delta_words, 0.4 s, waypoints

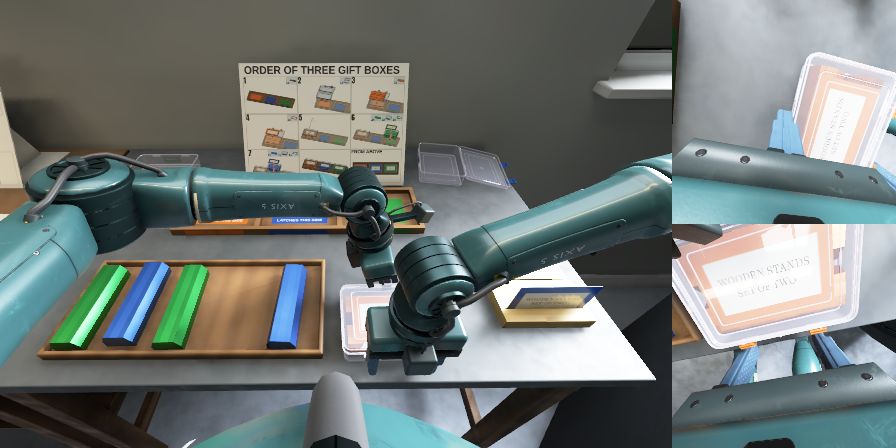R 95 444 179, 1 100 0, 100 -1 3, 74. L 90 446 324, 28 96 1, 3 0 -100, 0. Base. Head 0 43. Camera 478, 0 68 73, 100 0 0

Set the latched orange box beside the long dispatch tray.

R away 6 tipaway 1 L left 1 near 8 tipnear 1 open 1
